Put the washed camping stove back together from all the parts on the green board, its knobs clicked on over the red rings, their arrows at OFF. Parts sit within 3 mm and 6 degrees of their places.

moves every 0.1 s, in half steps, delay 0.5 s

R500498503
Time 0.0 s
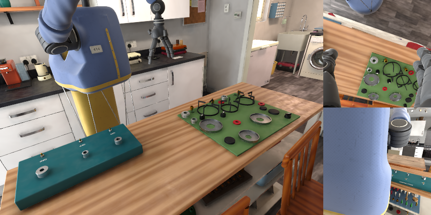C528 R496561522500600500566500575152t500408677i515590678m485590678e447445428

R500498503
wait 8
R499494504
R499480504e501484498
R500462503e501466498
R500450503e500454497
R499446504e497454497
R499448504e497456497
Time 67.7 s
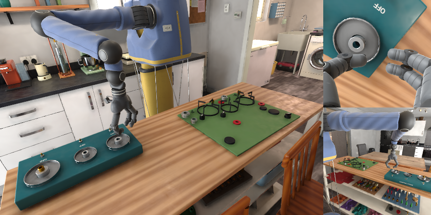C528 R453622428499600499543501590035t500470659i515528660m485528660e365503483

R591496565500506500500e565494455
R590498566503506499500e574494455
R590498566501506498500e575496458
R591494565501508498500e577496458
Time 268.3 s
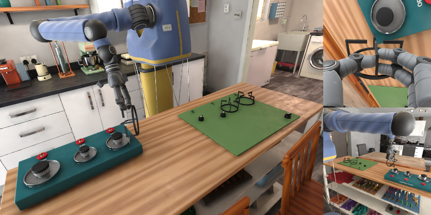C528 R456595425521592467495535594000t500489657i515509659m485510659e343512510

hold
Ri500490495m500488494
R504496502t500513491i500489494m500487493
R512496503
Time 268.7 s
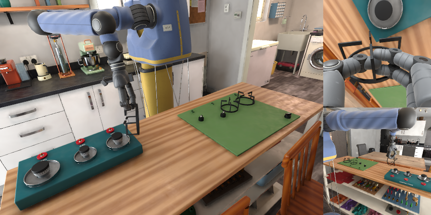C528 R461594421515596478501522598000t500496653i515501655m485504656e355502494

R519498507
R530502507501502503500t500514491m500487493
R539506507503504504500
R548516507507506503500e547470456
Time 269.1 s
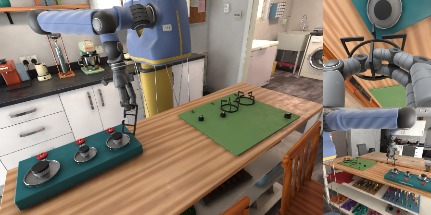C528 R462594421515597479501521598000t500496655i515502657m485504657e356501493

R551526508511508505500i500488493m500486492e560468446
R552532507514510509500t500514490
R552538507515512509500
R550540506515512509500
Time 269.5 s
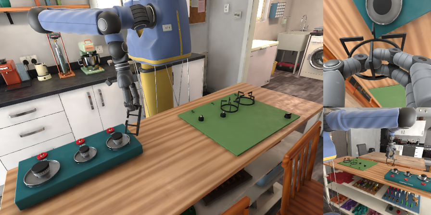C528 R466595422513597479502521598000t500496655i515502657m485503658e359500490

R548542505515512507500
R547540502513510506500
R548538500510508507500
R548532500505506504500e568498463
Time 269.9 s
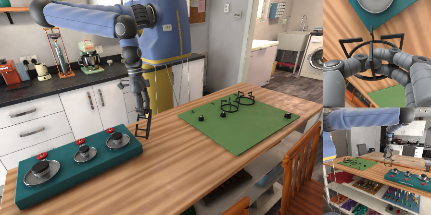C528 R477602423507599488508512599000t500496655i515501658m485503658e372493478

R546528501502502501500
R540518499
R538512500
R538510498
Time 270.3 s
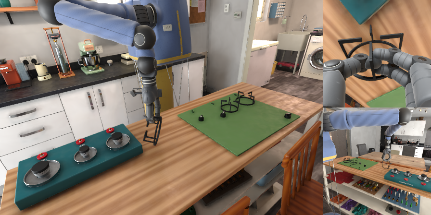C528 R487612423501600498515502599000t500496655i515501658m485503658e390491466

R538508498
R538510498
R538512498t500497503i500504502m500502502
R538514498
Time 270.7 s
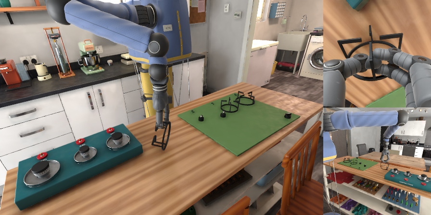C528 R497618423500600500517500599000t500496655i515501658m485503658e402491459

R536514499
R533518500t500499500i500501500m500499499
R532518497i500501500m500499499e535508487
R522510499t500500499
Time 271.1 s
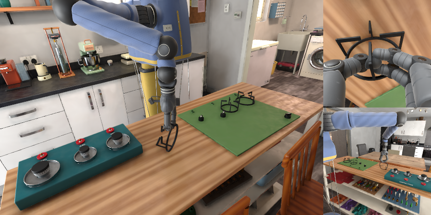C528 R506622421500600500517500599000t500496656i515502658m485504659e412492455

Rt500504498i500498498m500496498
Rt500505497i500497498m500495497
hold
R501496503t500500499i500501500m500498499
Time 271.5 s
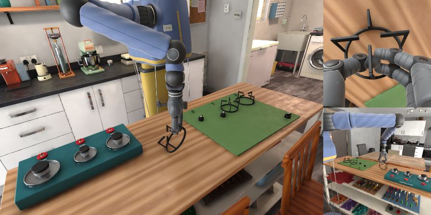C528 R512626421500600500517500599000t500495657i515503659m485505660e418493453

Rt500499500i500502500m500499500
Rt500498500m500499500
Ri500502501m500500499
Rt500497501i500504501m500502500
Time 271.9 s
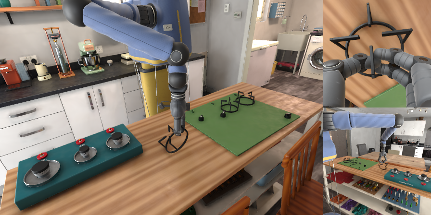C528 R514627420500600500517500599000t500496656i515503658m485505659e421494452

Rt500496502m500502501
Rt500497501m500501501
hold
Rt500505497i500496498m500496498
